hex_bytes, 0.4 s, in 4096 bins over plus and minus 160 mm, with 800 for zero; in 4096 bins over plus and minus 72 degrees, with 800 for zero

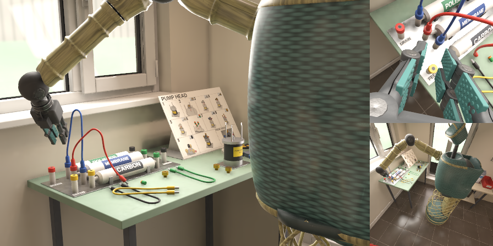R -424 324 1467, 9 78 62, 99 -3 -11, 24. Base. Camera 1316, 0 19 98, 100 2 0

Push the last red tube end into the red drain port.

76BC438A78267214FCB7C800800800
